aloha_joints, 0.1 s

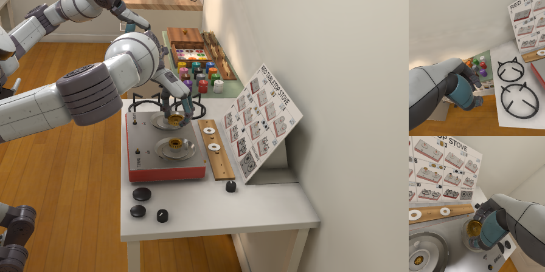R joints 155 24 -104 104 -98 103 -60, 747 -30 167, 2 -2 -100, 69 -72 3, 50, tips 22 22 153, 33 93 155, 9 93 155. L joints 143 77 -75 120 75 -97 58, 643 415 243, 1 1 -100, -94 -33 -1, 24, tips 21 -36 153, 33 -80 154, 9 -80 155. Torso joints 268. Base. Camera 576 -1195 843, 19 82 -53, 98 -18 8
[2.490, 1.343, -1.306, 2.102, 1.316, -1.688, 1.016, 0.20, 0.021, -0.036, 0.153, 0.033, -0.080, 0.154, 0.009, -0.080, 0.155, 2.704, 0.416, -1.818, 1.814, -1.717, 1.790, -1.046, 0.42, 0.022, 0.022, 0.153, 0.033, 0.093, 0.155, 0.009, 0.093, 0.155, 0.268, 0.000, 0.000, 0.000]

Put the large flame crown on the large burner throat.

[2.491, 1.344, -1.305, 2.102, 1.317, -1.687, 1.016, 0.20, 0.021, -0.036, 0.153, 0.034, -0.080, 0.155, 0.009, -0.080, 0.155, 2.693, 0.304, -1.812, 1.748, -1.682, 1.807, -0.977, 0.30, 0.023, 0.037, 0.151, 0.033, 0.086, 0.154, 0.009, 0.086, 0.153, 0.267, 0.000, 0.000, 0.000]
